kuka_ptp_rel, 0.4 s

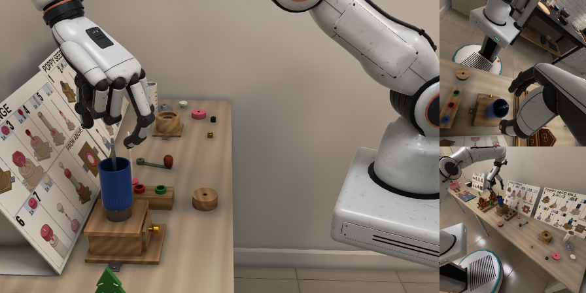R joints -28 47 46 -45 147 150, 579 310 266, 14 1 -99, -99 -1 -14, 75, tips 20 19 177, 34 114 178, 9 115 178, -14 58 89, -31 55 81. Torso joints 521. Base. Camera 105 915 606, 35 -82 -45, -91 -40 2

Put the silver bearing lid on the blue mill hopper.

PTP_REL {A1 -0.02, A2 0.33, A3 -2.17, A4 -3.61, A5 4.52, A6 -3.30}
SET_ring({ring_x 0.1, ring_y 0.2, ring_z 3.4})
SET_little({little_x -0.1, little_y -0.6, little_z 3.1})
